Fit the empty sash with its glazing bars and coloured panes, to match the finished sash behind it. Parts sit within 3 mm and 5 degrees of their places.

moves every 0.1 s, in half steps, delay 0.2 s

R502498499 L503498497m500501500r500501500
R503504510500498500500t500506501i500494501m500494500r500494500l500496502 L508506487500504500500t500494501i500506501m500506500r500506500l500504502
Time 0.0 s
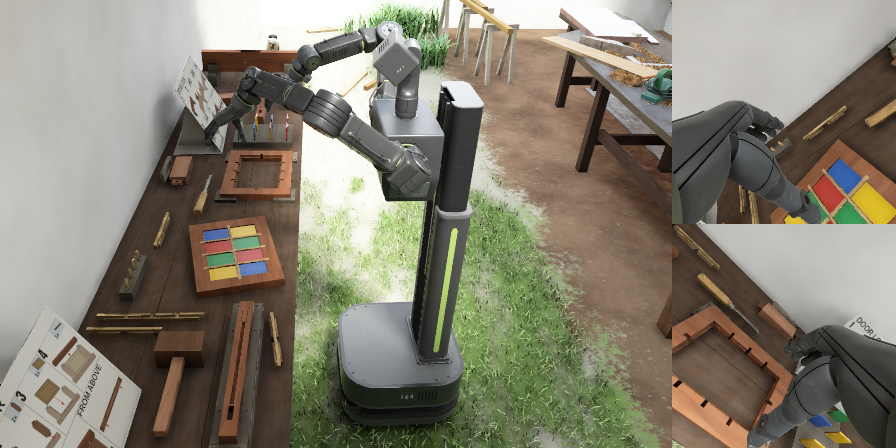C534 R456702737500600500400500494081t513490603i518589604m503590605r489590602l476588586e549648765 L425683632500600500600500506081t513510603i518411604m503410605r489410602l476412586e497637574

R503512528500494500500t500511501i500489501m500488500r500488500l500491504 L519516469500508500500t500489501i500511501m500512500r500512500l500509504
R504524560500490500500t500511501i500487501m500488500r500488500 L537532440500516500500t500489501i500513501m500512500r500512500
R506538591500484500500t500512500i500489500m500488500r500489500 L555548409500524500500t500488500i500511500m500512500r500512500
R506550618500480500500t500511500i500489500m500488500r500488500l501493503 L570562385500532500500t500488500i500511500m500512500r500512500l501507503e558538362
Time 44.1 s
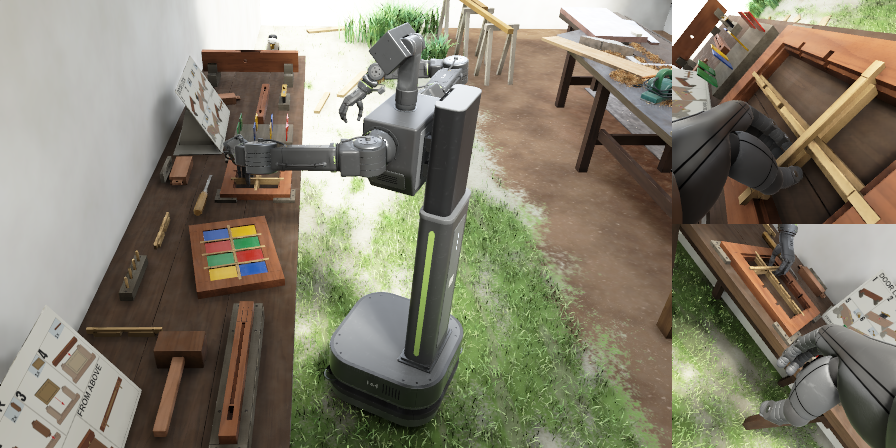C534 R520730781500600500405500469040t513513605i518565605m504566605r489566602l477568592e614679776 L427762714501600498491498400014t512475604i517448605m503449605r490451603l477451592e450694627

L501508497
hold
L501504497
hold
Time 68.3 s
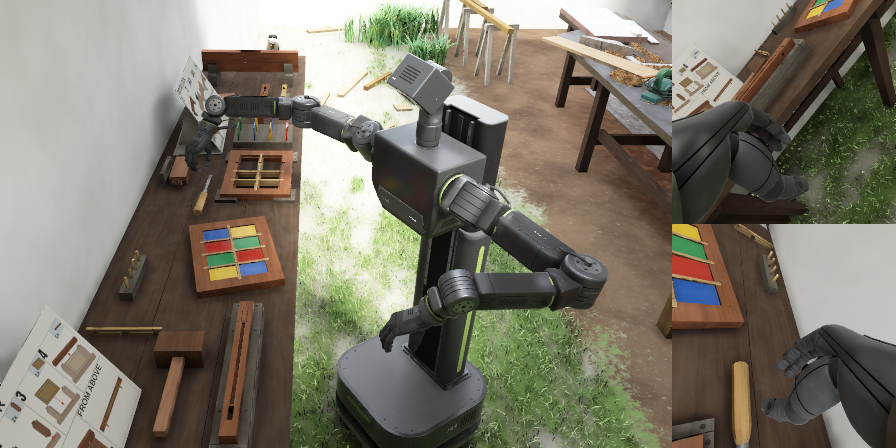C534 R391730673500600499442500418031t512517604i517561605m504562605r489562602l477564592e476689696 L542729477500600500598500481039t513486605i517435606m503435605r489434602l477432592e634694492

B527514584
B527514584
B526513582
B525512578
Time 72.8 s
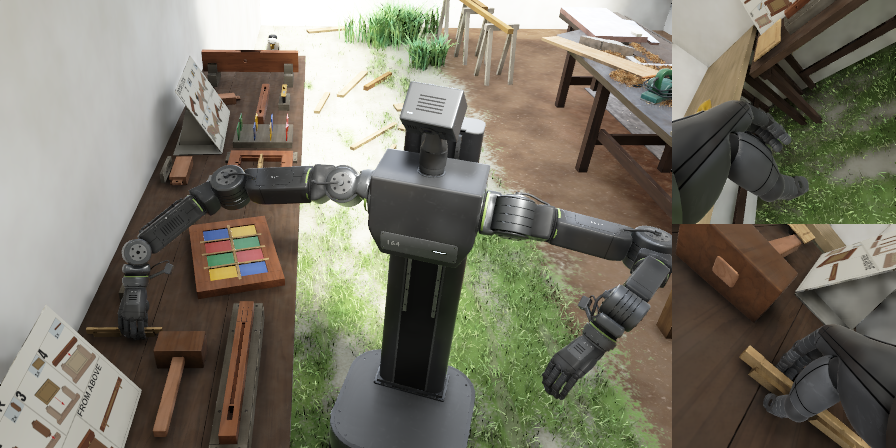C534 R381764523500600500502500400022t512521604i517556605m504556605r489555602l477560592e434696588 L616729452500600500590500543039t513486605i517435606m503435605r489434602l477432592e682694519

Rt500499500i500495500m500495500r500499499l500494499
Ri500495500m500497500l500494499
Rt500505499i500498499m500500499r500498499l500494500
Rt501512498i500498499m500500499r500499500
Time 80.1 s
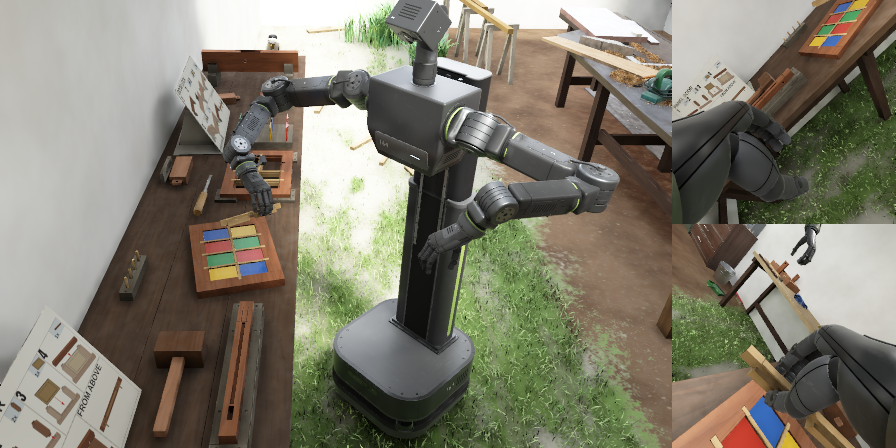C534 R453729612515594469556466424014t513524604i518551606m504550605r490550602l477546592e457677706 L561700512500600500600500496039t513486605i517435606m503435605r489434602l477432592e650666540

B488467466
B483456454
B479447445
B477441439
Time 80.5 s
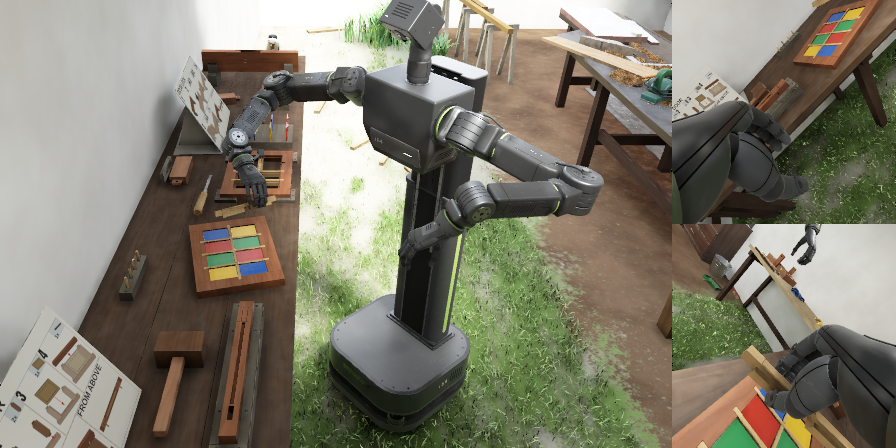C534 R446729627513594469551467420014t513524604i518551606m504550605r490550602l477546592e457677720 L547701520500600501599500489039t513486605i517435606m503435605r489434602l477432592e641666543

B475438435
B474437433
B475438434
B477441438
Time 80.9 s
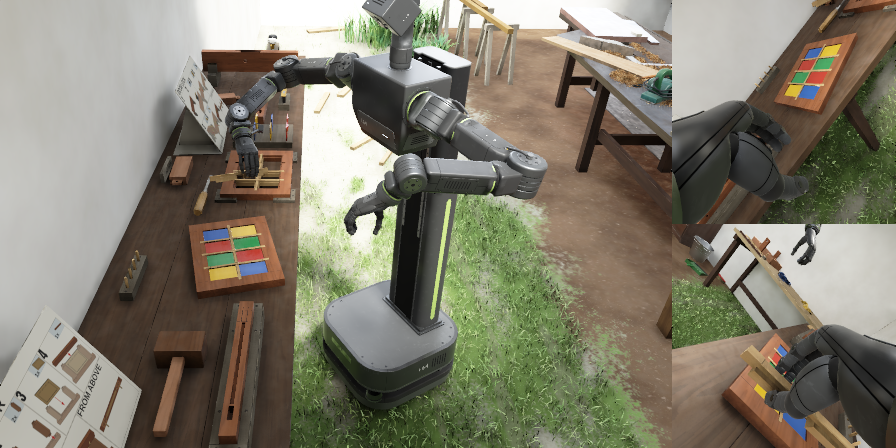C534 R436729675508594467536466413014t513524604i518551606m504550605r490550602l477546592e463677761 L517701552500600500596500472039t513486605i517435606m503435605r489434602l477432592e614666557

B479447444
B482455453
B487465463
B492477475
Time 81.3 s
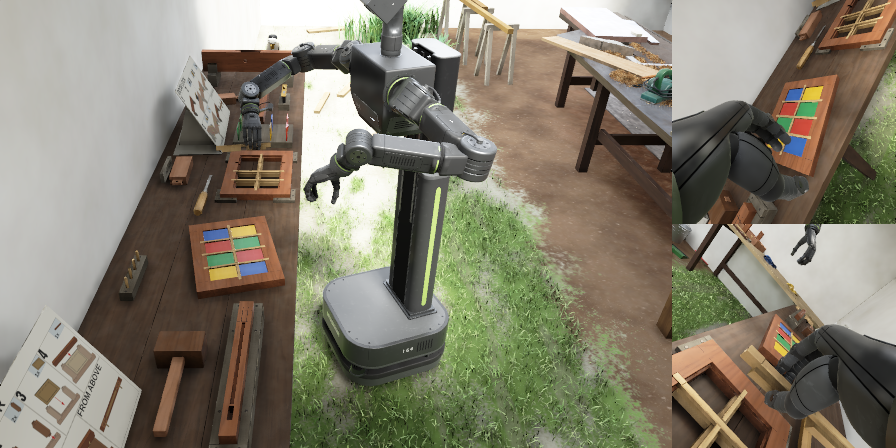C534 R435729722502594466520466408014t513524604i518551606m504550605r490550602l477546592e476677803 L493700587500600500590500456039t513486605i517435606m503435605r489434602l477432592e589666575

B496489488
hold
hold
hold
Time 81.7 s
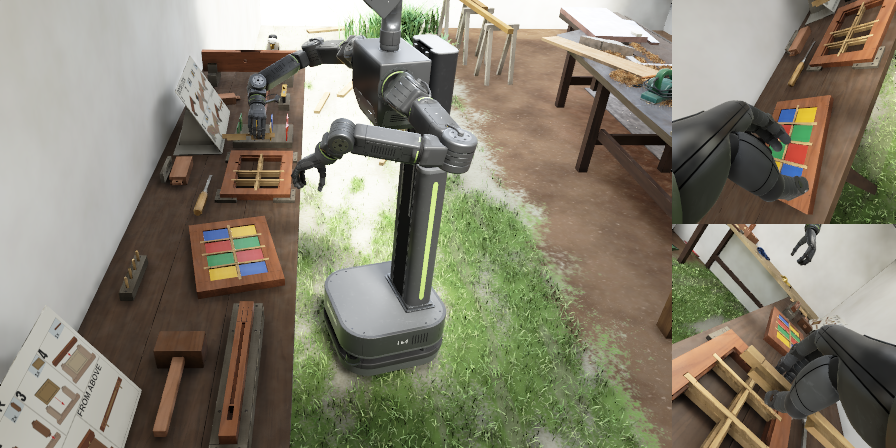C534 R436729738500594466515466407014t513524604i518551606m504550605r490550602l477546592e484677820 L486700600500600500587500450039t513486605i517435606m503435605r489434602l477432592e579666584

hold
hold
hold
hold
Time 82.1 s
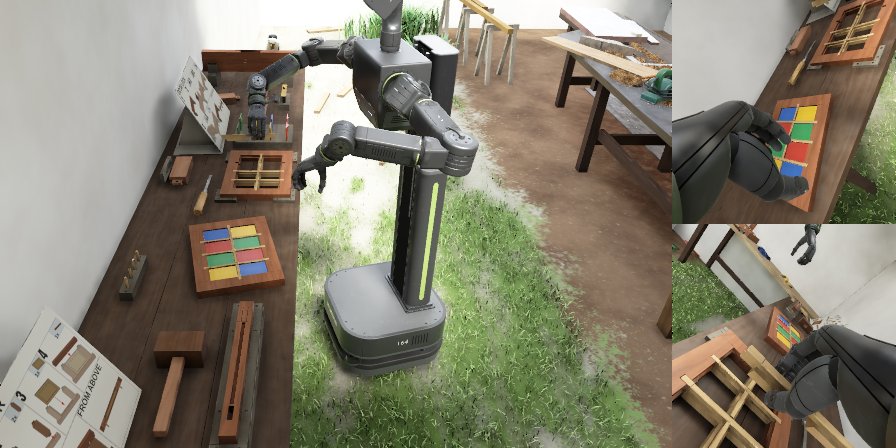C534 R437729737500594466515466407014t513524604i518551606m504550605r490550602l477546592e484677820 L487701598500600500587500451039t513486605i517435606m503435605r489434602l477432592e579666584

hold
R512516511500502500500
R524538524
R541572542498506501500t500509498i499494498r500497499
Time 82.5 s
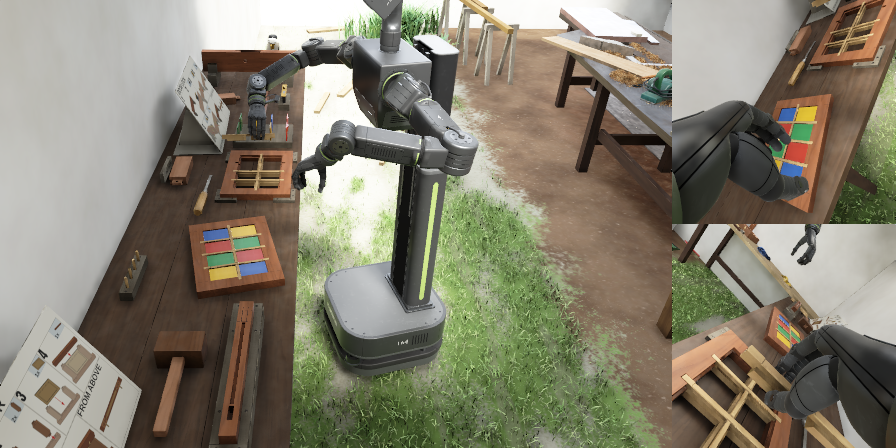C534 R437729737500594466515466407014t513524604i518551606m504550605r490550602l477546592e484677820 L487701599500600500587500451039t513486605i517435606m503435605r489434602l477432592e579666584

R553598552499508503500
R547612548
R534612533501506502500
R518594517
